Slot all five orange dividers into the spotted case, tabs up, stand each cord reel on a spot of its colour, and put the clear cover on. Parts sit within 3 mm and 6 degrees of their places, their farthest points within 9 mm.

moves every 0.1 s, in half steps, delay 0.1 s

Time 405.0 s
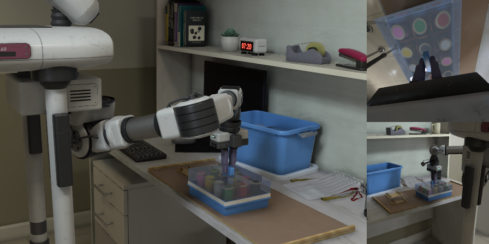C512 R536618615500600500587501549014e510557530

hold
hold
hold
hold
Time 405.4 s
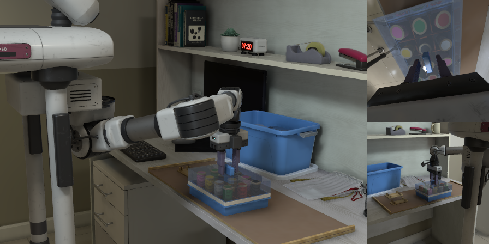C512 R536619615500600500587500549040e509558529

hold
R500486500
R500468500
R496446498
R489428495
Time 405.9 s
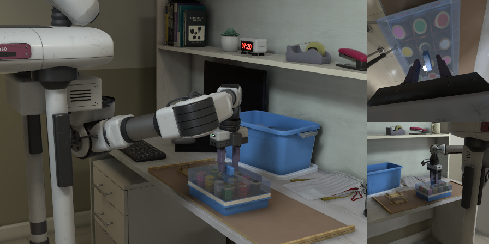C512 R536614615500600500587500549040e508555529

R472422485
R455426474
R449442472
R454460476
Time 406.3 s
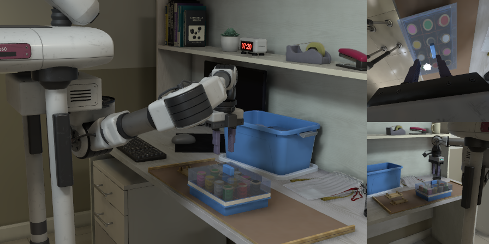C512 R529598611501600500587499549040e502548525

R468478483
R483488490
R493494497
hold
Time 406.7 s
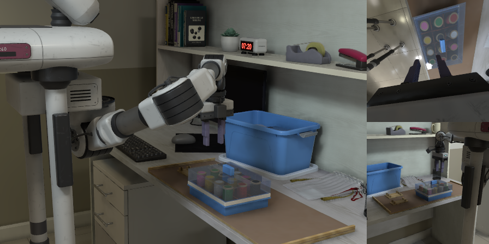C512 R523594608501600500587499549040e498547522

hold
R500502500
hold
hold
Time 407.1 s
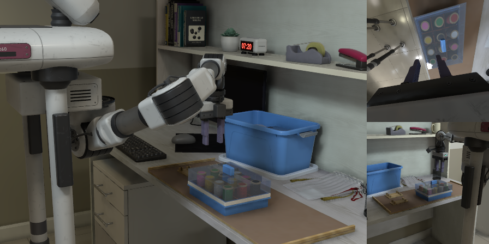C512 R523594608500600500587500549040e499547522

hold
hold
hold
hold
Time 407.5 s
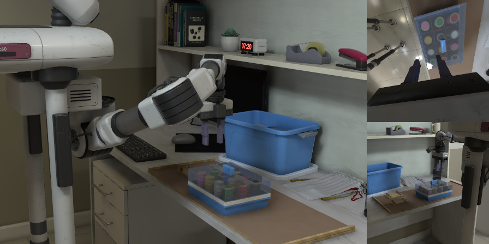C512 R523594608500600500587500549040e499547522

done
